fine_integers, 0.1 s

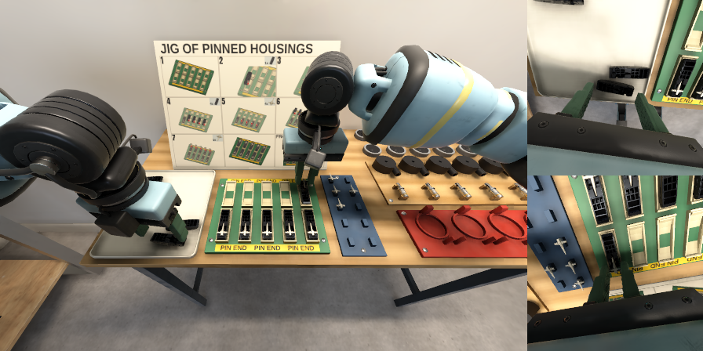R 515 -94 42, 0 0 -100, -1 100 0, 19. L 385 187 41, 0 0 -100, -13 -99 0, 68. Base. Head 0 48. Camera 236 0 356, 67 0 -74, 0 -100 0
51536,-9429,4190,-82,31414,-71,1851,38529,18714,4088,31318,-2018,17,6841,0,0,0,11,8301

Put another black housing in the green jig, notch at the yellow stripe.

51548,-9417,4143,-84,31417,-72,1600,38524,18715,2652,31322,-2058,-3,6841,-10,-2,1,-2,8300
